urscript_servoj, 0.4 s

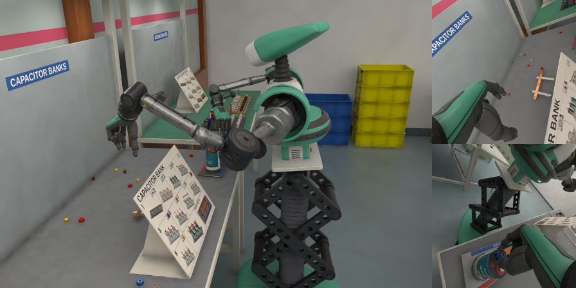R joints 103 90 -109 112 122 -88 -106, 310 -337 142, 1 0 -100, -55 83 0, 5, tips 10 32 125, 22 59 126, 6 45 70, -10 42 62, -21 41 56. L joints 73 69 -36 81 96 -89 -31, 519 418 345, 0 0 -100, -76 65 -1, 73, tips 15 -3 125, 24 -91 126, 6 -91 126, -10 -40 66, -21 -39 59. Torso joints 265. Base. Camera 58 1493 784, 15 -92 -36, -99 -15 -3
servoj([1.7984, 1.5678, -1.8944, 1.9551, 2.1288, -1.5298, -1.8414]) # right
rq_move(241) # right
set_thumb([0.010, 0.032, 0.125]) # right
set_index([0.022, 0.059, 0.126]) # right
set_middle([0.006, 0.045, 0.070]) # right
set_ring([-0.010, 0.042, 0.062]) # right
set_little([-0.021, 0.041, 0.056]) # right
servoj([1.2811, 1.2070, -0.6351, 1.4057, 1.6836, -1.5509, -0.5422]) # left
rq_move(61) # left
set_thumb([0.015, -0.003, 0.125]) # left
set_index([0.024, -0.091, 0.126]) # left
set_middle([0.006, -0.091, 0.126]) # left
set_ring([-0.010, -0.040, 0.066]) # left
set_little([-0.021, -0.039, 0.059]) # left
set_torso([0.265])
set_base([0.000, 0.000, 0.0000])

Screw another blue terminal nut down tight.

servoj([1.7980, 1.5670, -1.8945, 1.9539, 2.1289, -1.5285, -1.8417]) # right
rq_move(255) # right
set_thumb([0.017, 0.031, 0.124]) # right
set_index([0.016, 0.062, 0.126]) # right
set_ring([-0.010, 0.041, 0.062]) # right
servoj([1.2818, 1.2060, -0.6354, 1.4048, 1.6828, -1.5512, -0.5421]) # left
rq_move(62) # left
set_little([-0.022, -0.039, 0.058]) # left
set_base([0.000, 0.000, -0.0002])
